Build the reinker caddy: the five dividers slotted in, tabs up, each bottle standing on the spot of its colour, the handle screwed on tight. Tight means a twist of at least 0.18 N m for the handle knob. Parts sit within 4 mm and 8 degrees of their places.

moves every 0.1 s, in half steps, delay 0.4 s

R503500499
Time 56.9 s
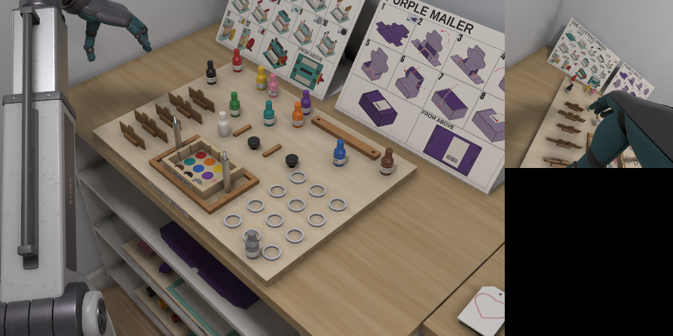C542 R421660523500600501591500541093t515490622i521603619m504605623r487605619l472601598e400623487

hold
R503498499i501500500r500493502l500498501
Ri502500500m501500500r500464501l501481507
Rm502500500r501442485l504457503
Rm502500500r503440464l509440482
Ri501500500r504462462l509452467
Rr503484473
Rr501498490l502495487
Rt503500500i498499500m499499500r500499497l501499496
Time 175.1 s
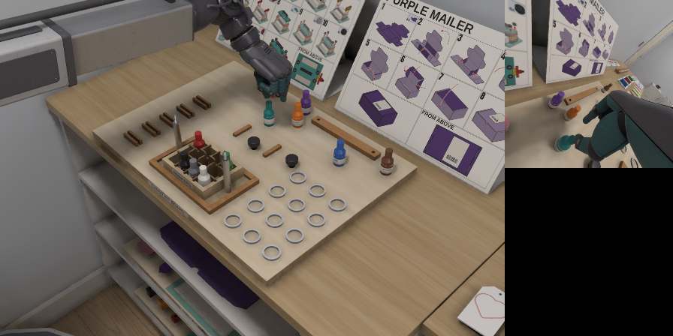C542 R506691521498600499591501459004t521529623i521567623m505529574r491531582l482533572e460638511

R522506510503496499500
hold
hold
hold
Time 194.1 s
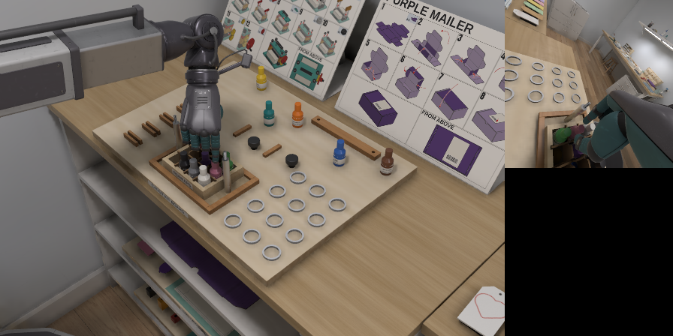C542 R472690475499600504500504400004t521529622i521566623m505529574r491531582l482533572e449637485

R528504583501460498500
R528504583501462498500
R528502583501462498500
R528502583501462498500
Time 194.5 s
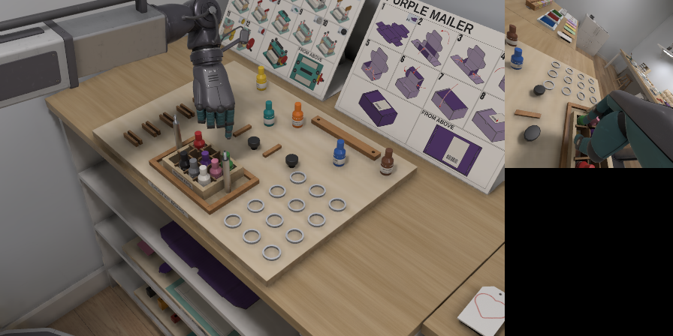C542 R477689492498600502527503404004t521529622i521566623m505529574r491531582l482533572e449635498

R528504583501460498500
R528504583501462498500
R528502583501460498500
R527502581501462498500
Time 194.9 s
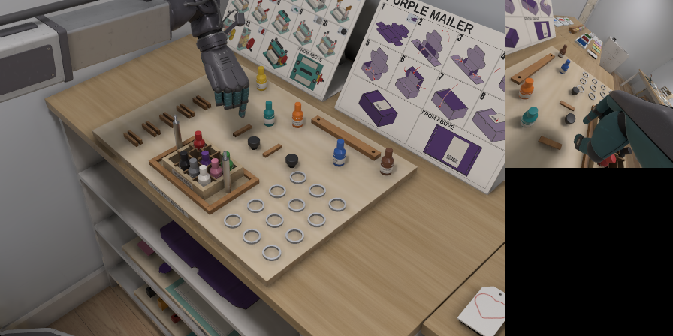C542 R483689510498600501553502415004t521529622i521566623m505529574r491531582l482533572e449636511

R529502582501460498500
R529504582501462498500
R529504582503462499500
R528502583503460499500
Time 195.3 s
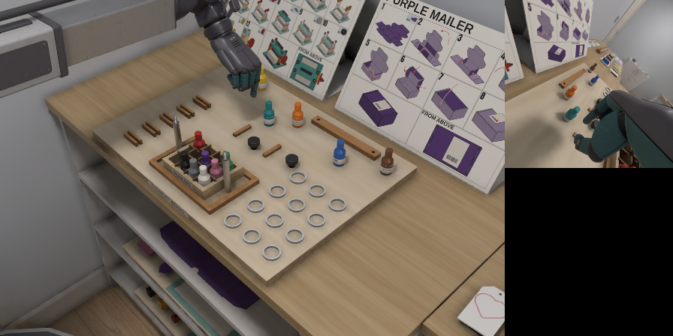C542 R488690528499600500575501434004t521529622i521566623m505529574r491531582l482533572e449637523

R528502579501462498500
R523504564501470498500
R517506545503480499500
R509504523502490501500
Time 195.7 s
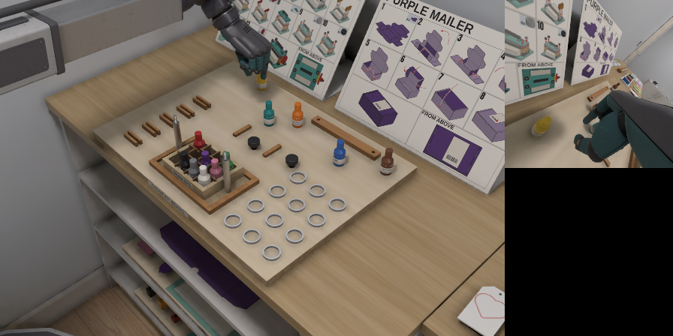C542 R494691546500600500590500457004t521529622i521566623m505529574r491531582l482533572e452638534

hold
R501500498
hold
R501502498
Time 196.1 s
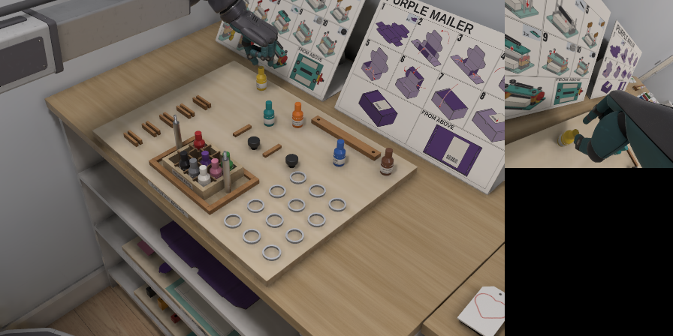C542 R498692558501600499597499475004t521529622i521566623m505529574r491531582l482533572e455639541

R496510499
R491518501
R493522502
R498520499
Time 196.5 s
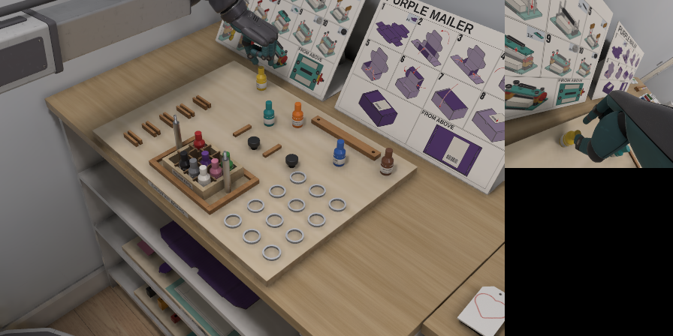C542 R498692559500600500597500475004t521529622i521566623m505529574r491531582l482533572e455639542

R501512498
hold
hold
Rt500507500i500496499
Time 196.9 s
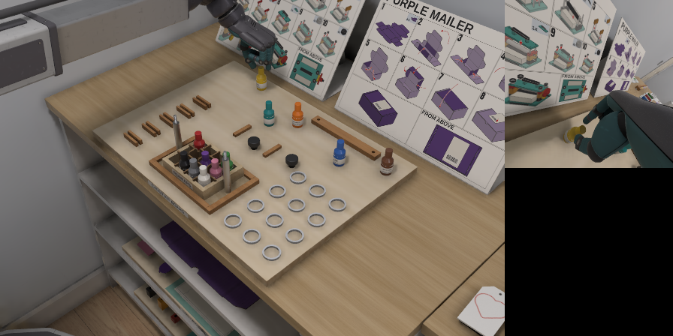C542 R497696559500600500597500475004t521529622i521566623m505529574r491531582l482533572e454642542

Ri500494499
hold
Ri500496500
Rt499502500
Rt499504499i501496499
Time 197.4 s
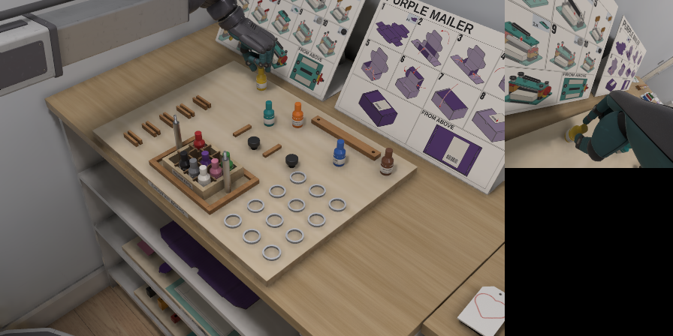C542 R497697559500600500597500475000t521532622i521564623m505529574r491531582l482533572e454644542

Rt499505499i501494499
Rt500506498
Rt501506498i500496499
Rt502505498i499494499
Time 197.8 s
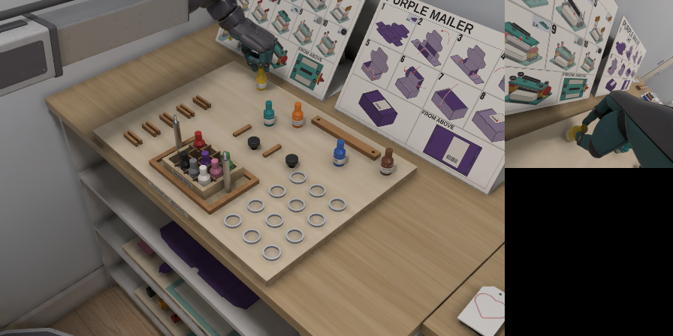C542 R497697559500600500597500475000t521534623i521561623m505529574r491531582l482533572e454644542

hold
hold
R497480480502498501500
R490462458
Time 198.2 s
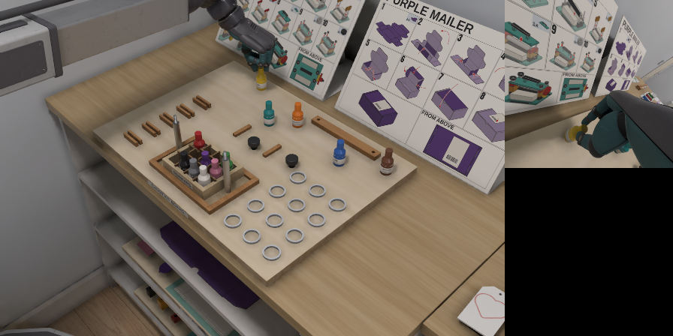C542 R497697559500600500597500475000t520535623i522560622m505529574r491531582l482533572e454644542

R478464428500498500500
R472478406498496499500
R468486392500496500500
R469488390
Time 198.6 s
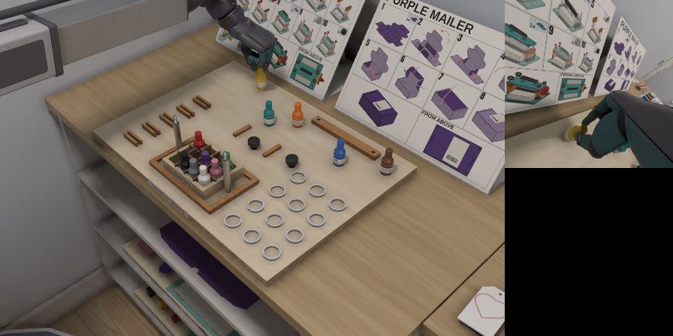C542 R496694556500600500597500476000t521534623i522560622m505529574r491531582l482533572e453642541

R467488391499496502500
R468486392
R467486391499496502500
R468488392
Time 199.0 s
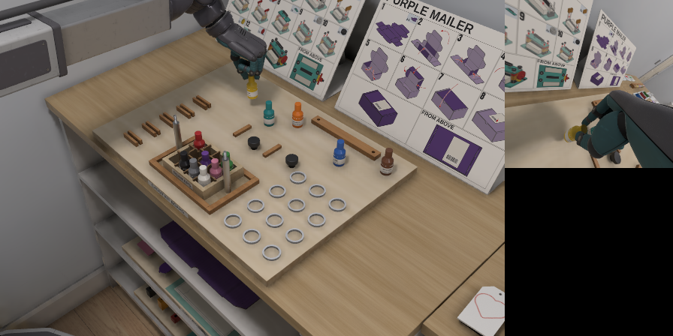C542 R490689537500600501598500478000t521534623i522560622m505529574r491531582l482533572e447637523

R468488392498498499500
R470488394498496499500
R470488394
R472488399499498502500
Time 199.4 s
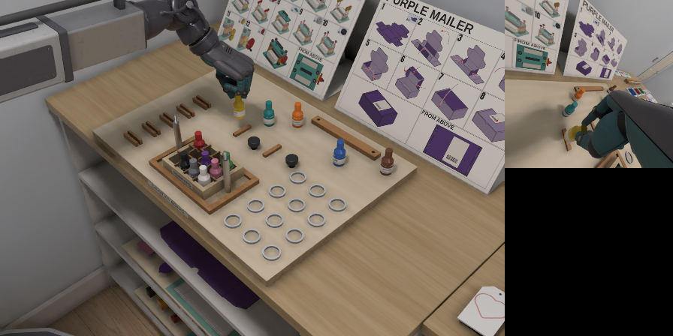C542 R483687514500600501598500481000t521534623i522560622m505529574r491531582l482533572e438634500

R479494421499498502500
R486500446
R493502474
R499500491
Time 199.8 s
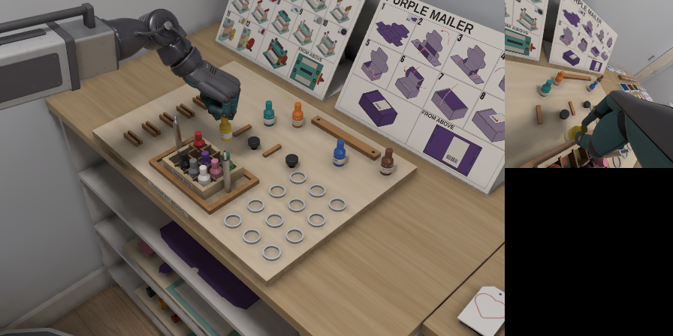C542 R476684492500600500599500483000t521534623i522560622m505529574r491531582l482533572e430632479

hold
hold
hold
hold
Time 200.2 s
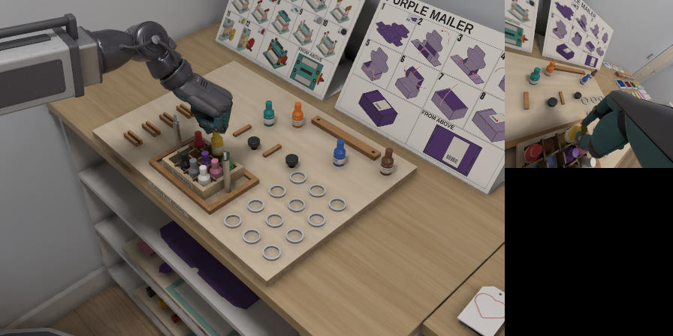C542 R473684482500600500599500484000t521534623i522560622m505529574r491531582l482533572e425631468

R502502501
hold
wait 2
R502502501499500502500
R502506501499500504500
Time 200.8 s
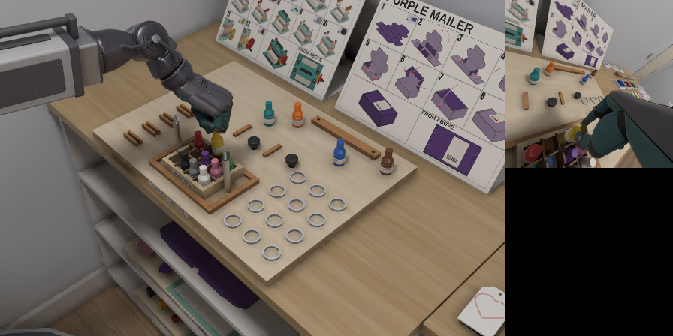C542 R473684482500600500599500484000t521534623i522560622m505529574r491531582l482533572e425631468

R502520501
R503532499
R503538499
R502538501
R500534500
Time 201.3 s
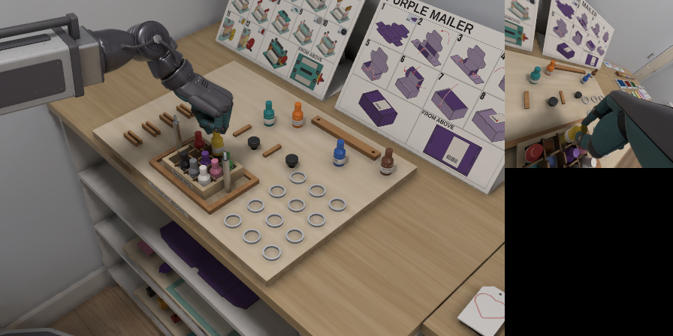C542 R473684482499600499599501484000t521534623i522560622m505529574r491531582l482533572e426631468

R503528499
R503518499
hold
hold
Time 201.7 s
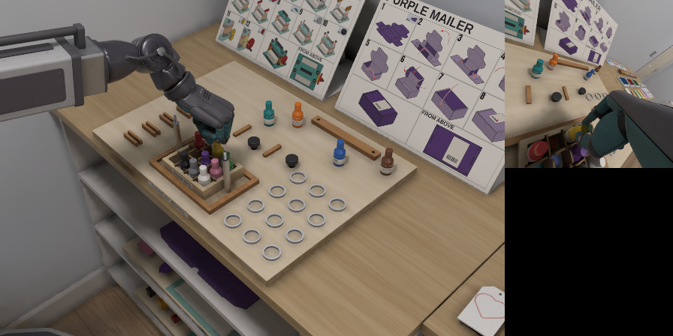C542 R473692482498600499599502484000t521534623i522560622m505529574r491531582l482533572e426637469

Rt501494500i500504501
Rt503489500
Rt504489500i499504501
Rt501495500i500504501
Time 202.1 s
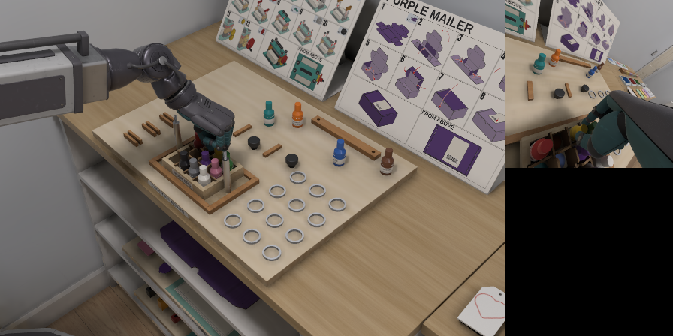C542 R473696482498600499599502484000t521534623i522560622m505529574r491531582l482533572e426640469

Rt498503500i500504501
Rt497505500
Ri500501500
Rt499502500
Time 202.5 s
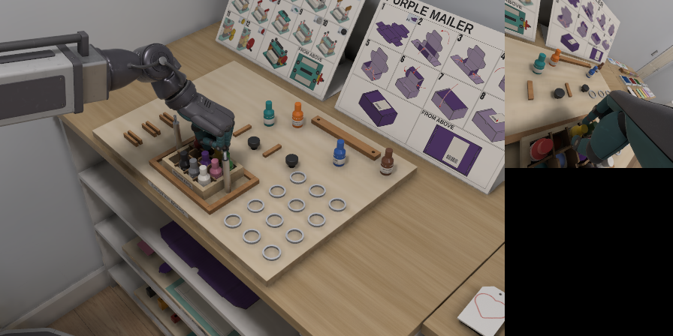C542 R473696482498600499599502484007t524524623i521564623m505529574r491531582l482533572e426641469

Ri500499500
Rt499501500i500498500
hold
Ri499500500
R500496500i500501500
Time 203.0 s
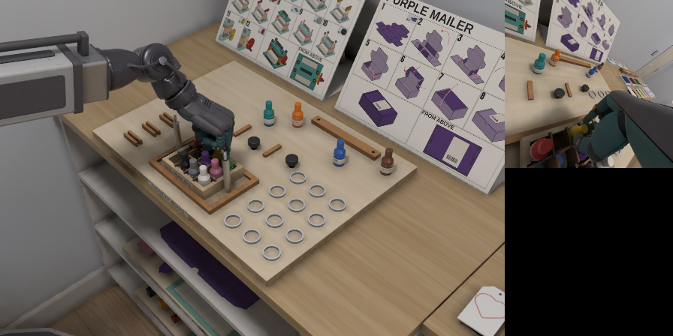C542 R473696482498600499599502484004t521528623i521567623m505529574r491531582l482533572e426641469

R499474502
R495450509i500501500
R475440531
R456444554
R445454567
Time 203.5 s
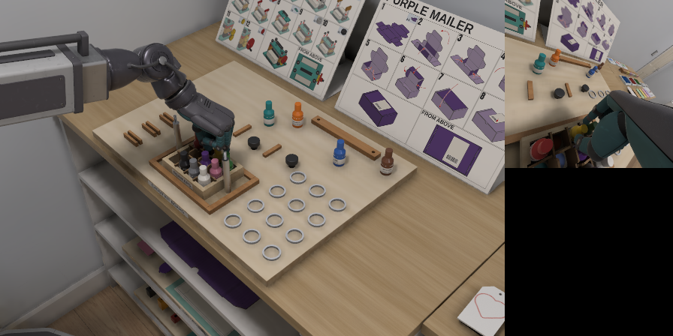C542 R473696482498600499599502484003t521529623i521566623m505529574r491531582l482533572e426640469

R442464568
R453474555
R468484539
R486492520
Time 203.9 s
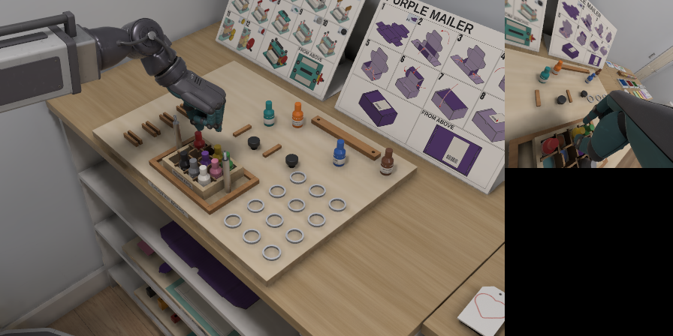C542 R468684489498600499599501484004t521529623i521566623m505529574r491531582l482533572e422631474

hold
hold
hold
hold
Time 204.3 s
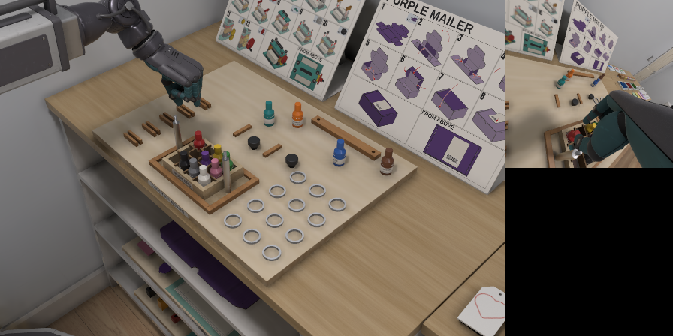C542 R457678500499600499599501484004t521529623i521566623m505529574r491531582l482533572e413626483

hold
B501495500
B503487500
B506477500
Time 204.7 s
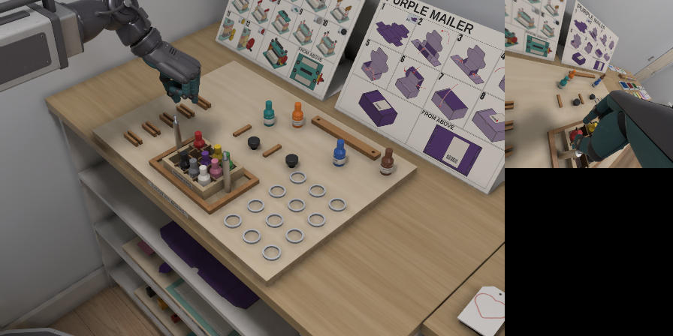C542 R457678501498600499599502484004t521529623i521566623m505529574r491531582l482533572e413626484

R504500495 B508468500
B510459499
B511451499
B513444500
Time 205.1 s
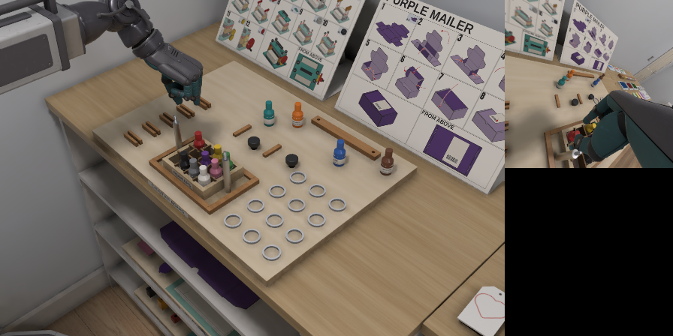C542 R459678499498600499599502484004t521529623i521566623m505529574r491531582l482533572e415626482

B515439500
B516435499
B516433499
B516432500
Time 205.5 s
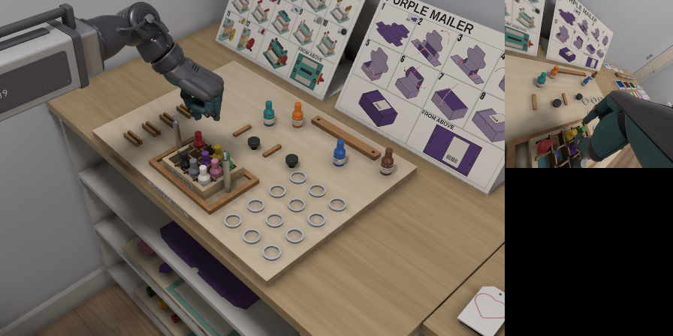C542 R470678483498600499599502484004t521529623i521566623m505529574r491531582l482533572e425626468

B516431500
B516432500
B515436499
B514441499
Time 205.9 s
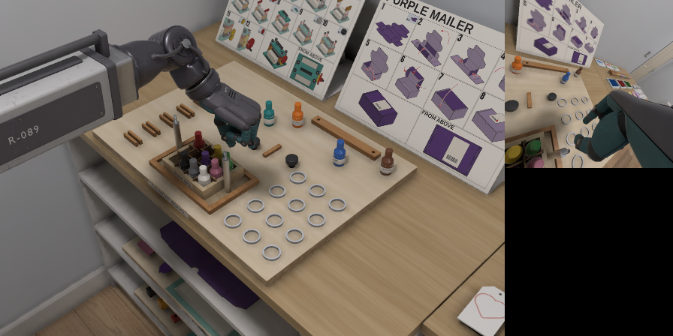C542 R488678461498600499599502484004t521529623i521566623m505529574r491531582l482533572e442626446

B513445500
B512453500
B509462500
B507470500
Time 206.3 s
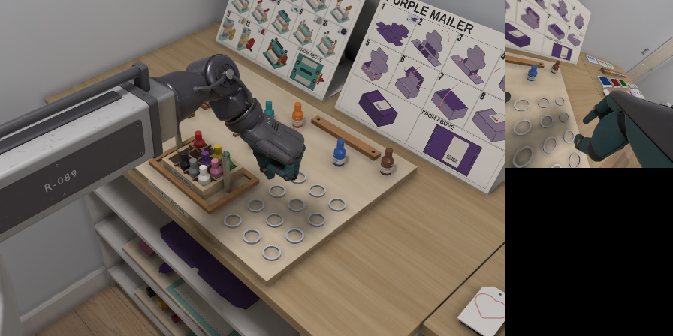C542 R506678438498600499599502484004t521529623i521566623m505529574r491531582l482533572e460626423

B505479500
B503490500
hold
hold
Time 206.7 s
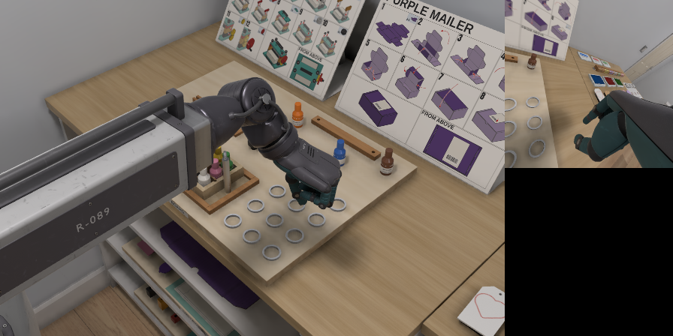C542 R517678422498600499599502484004t521529623i521566623m505529574r491531582l482533572e472626407

hold
hold
R503500503
R503502527500496500500
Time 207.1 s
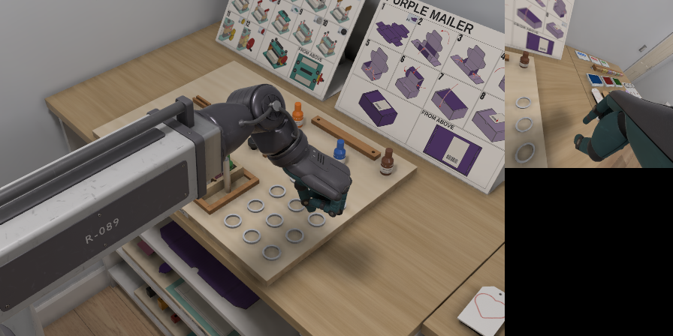C542 R520678419498600499599502484004t521529623i521566623m505529574r491531582l482533572e476626402

R502506556500492500500
R501508584500488500500
R501510601500484500500
R500510607502482501500
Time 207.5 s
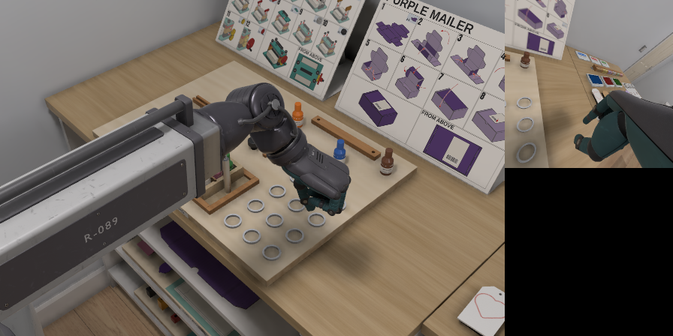C542 R520678420498600499599502484004t521529623i521566623m505529574r491531582l482533572e476626402

R502510610503484499500
R502508608503484499500
R502508610502482501500
R500508607502482501500
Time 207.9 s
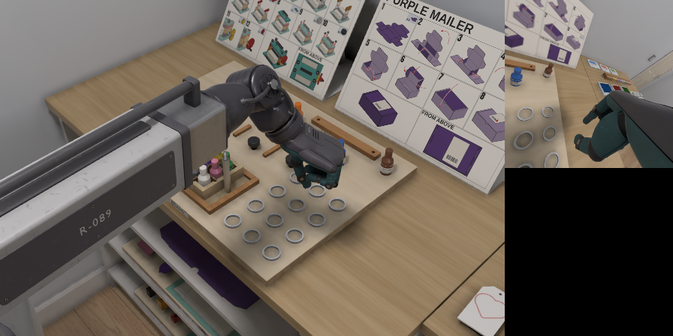C542 R519680439498600498600501493004t521529623i521566623m505529574r491531582l482533572e477627415

R500510607503484499500
R500510607503484499500
R500508607502484501500
R502508608502484501500
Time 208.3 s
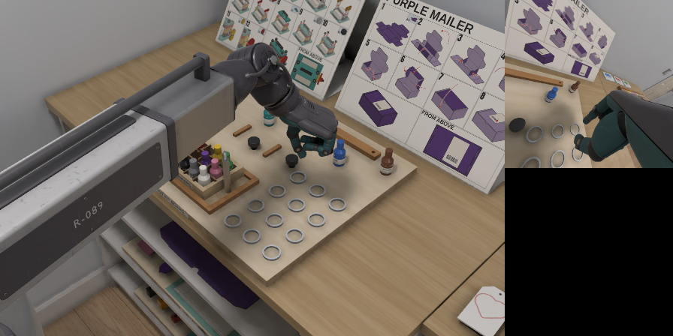C542 R519682462499600499600501506004t521529623i521566623m505529574r491531582l482533572e479629434

R500510607503484499500
R500510607503484499500
R500510607502482501500
R502512603502484501500
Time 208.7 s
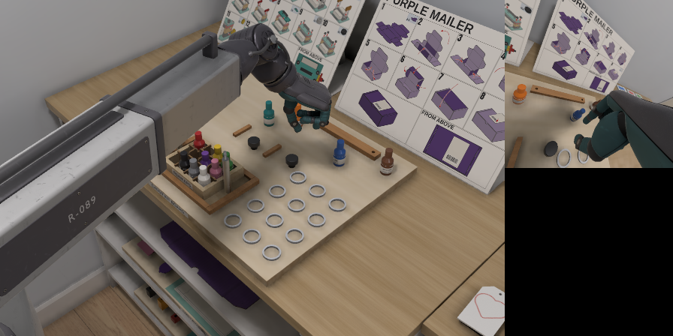C542 R519684485499600499599501517004t521529623i521566623m505529574r491531582l482533572e480631452

R500516596503484499500
R501526565503488499500
R501532530502492501500
R502522507
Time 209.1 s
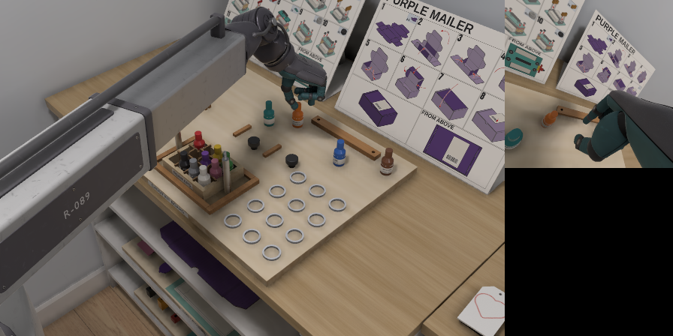C542 R519686508499600499596501529004t521529623i521566623m505529574r491531582l482533572e482633471

hold
hold
hold
hold
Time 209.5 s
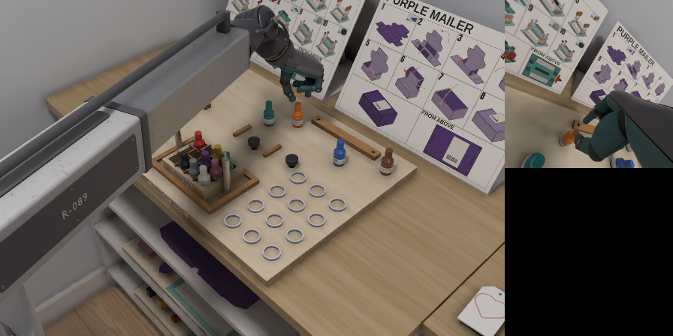C542 R518691520500600500593501536004t521529623i521566623m505529574r491531582l482533572e484638483

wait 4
R499508497
R497518497
R496522499
R499518497
R501510498
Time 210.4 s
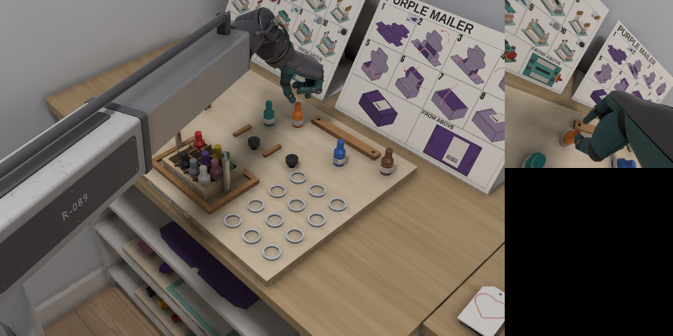C542 R518692520500600500593500536004t521529623i521566623m505529574r491531582l482533572e484639483

hold
hold
Rt500506500i500496500
Ri500494499
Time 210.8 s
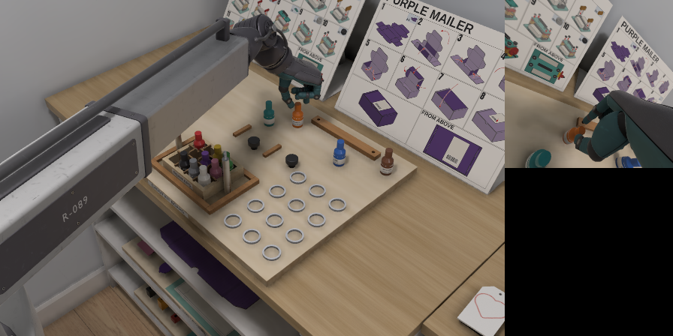C542 R518695520500600500593500536004t521529623i521566623m505529574r491531582l482533572e483642483

Ri500494499
Ri500496499
Rt500503499i500495499
Rt500505498
Rt500506498
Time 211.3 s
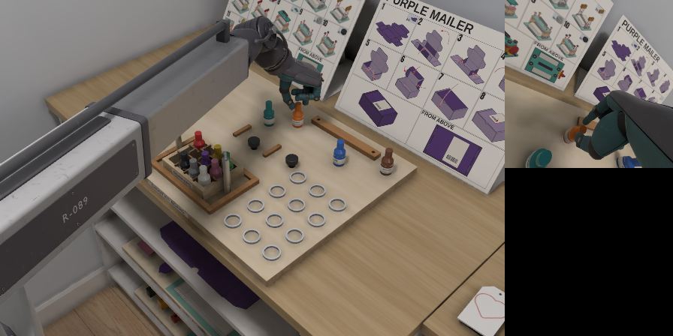C542 R518696520500600500593500536000t521533623i521563623m505529574r491531582l482533572e483643483

Rt500507498i500494499
Rt501508497
Rt502509497i500494499
hold
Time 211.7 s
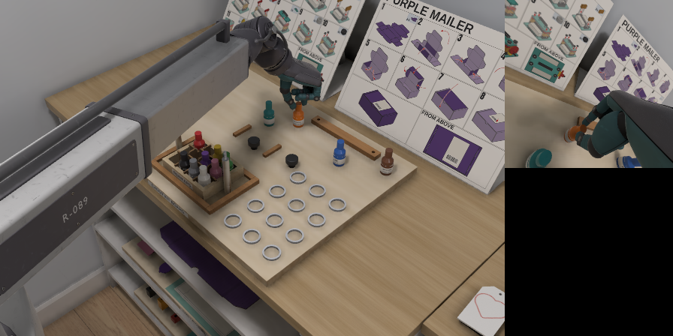C542 R518696520500600500593500536000t521534623i521561622m505529574r491531582l482533572e483643483

hold
R490480492501504498500
R477462483501506498500
R451462467500508500500
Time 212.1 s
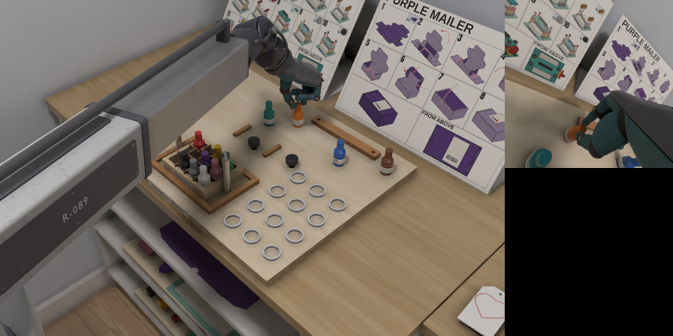C542 R518696520500600500593500536000t521535622i522560622m505529574r491531582l482533572e483643483

R430474452499510502500
R420482446500512500500
R420484446500514500500
R420484446497514501500
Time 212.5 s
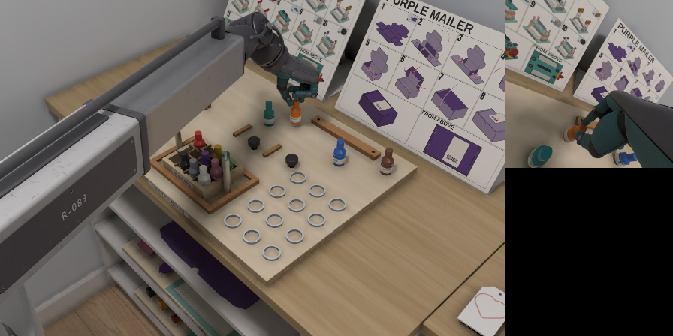C542 R515692518500600500594499534000t521535622i522560622m505529574r491531582l482533572e480640482

R416484445497512501500
R418484446499512502500
R418486446499512502500
R420486446499512502500
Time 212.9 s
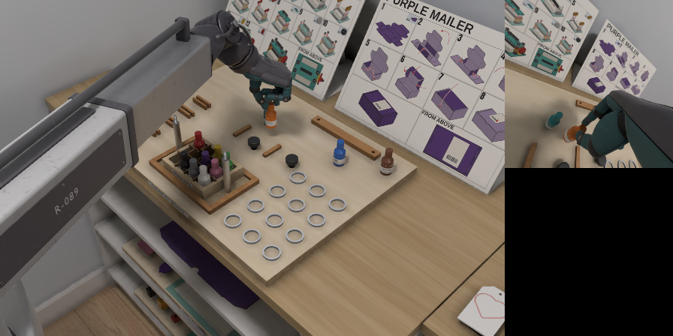C542 R499688508501600501597499526000t521535622i522560622m505529574r491531582l482533572e465636473

R427488451498512499500
R444492462498508499500
R464498476499506502500
R483502487
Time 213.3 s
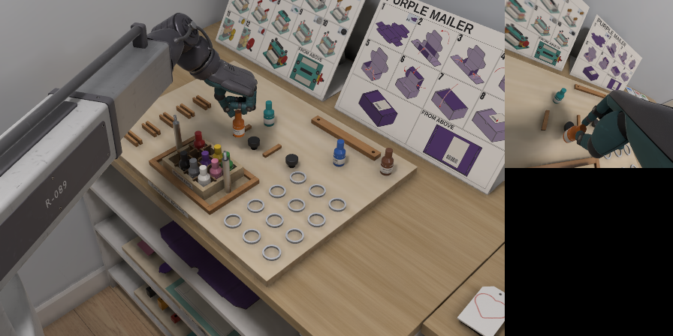C542 R481685496500600501599500517000t521535622i522560622m505529574r491531582l482533572e448633463

hold
R503500499
hold
hold
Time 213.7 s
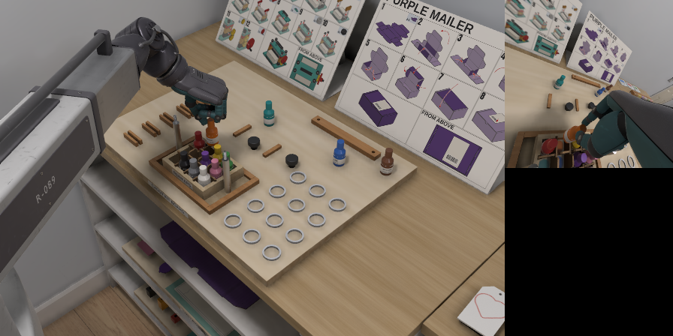C542 R469683488501600500599499511000t521535622i522560622m505529574r491531582l482533572e437631457

R501504498499500502500
R500510496
R501520496
R503530499
R503538499
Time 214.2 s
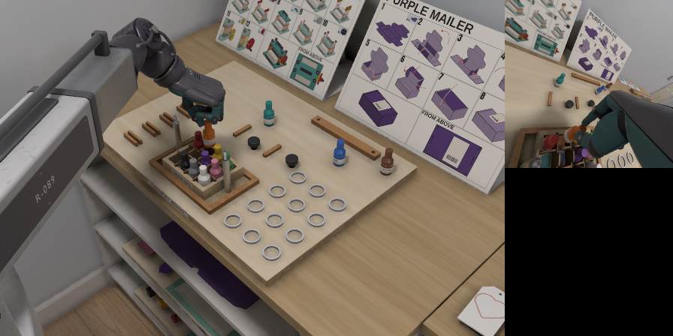C542 R468683488500600500599500510000t521535622i522560622m505529574r491531582l482533572e436631456

R503538499
R503534499
R502528501
R501518498
